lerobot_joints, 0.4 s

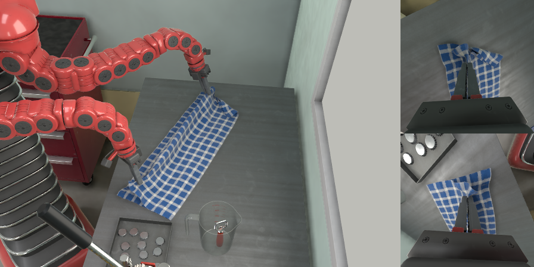R joints -21 32 -21 -2 -3 -26 -31, 541 312 69, 19 9 -98, -98 -6 -20, 2. L joints 46 29 21 2 14 -28 -153, 322 804 69, 22 22 -95, 88 37 29, 2. Torso joints 728. Camera 1349 -79 1184, -54 45 -71, 63 78 1
{"right_j1.pos": -20.7, "right_j2.pos": 32.5, "right_j3.pos": -20.6, "right_j4.pos": -1.9, "right_j5.pos": -2.6, "right_j6.pos": -26.1, "right_j7.pos": -31.3, "right_grip.pos": 3, "left_j1.pos": 45.5, "left_j2.pos": 29.0, "left_j3.pos": 20.6, "left_j4.pos": 2.3, "left_j5.pos": 13.8, "left_j6.pos": -27.7, "left_j7.pos": -152.6, "left_grip.pos": 3, "t1.pos": 728.0}

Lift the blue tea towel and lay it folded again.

{"right_j1.pos": -20.8, "right_j2.pos": 32.4, "right_j3.pos": -20.6, "right_j4.pos": -2.0, "right_j5.pos": -2.8, "right_j6.pos": -25.9, "right_j7.pos": -31.3, "right_grip.pos": 2, "left_j1.pos": 45.5, "left_j2.pos": 30.3, "left_j3.pos": 20.7, "left_j4.pos": 0.3, "left_j5.pos": 11.6, "left_j6.pos": -26.1, "left_j7.pos": -154.0, "left_grip.pos": 0, "t1.pos": 730.6}
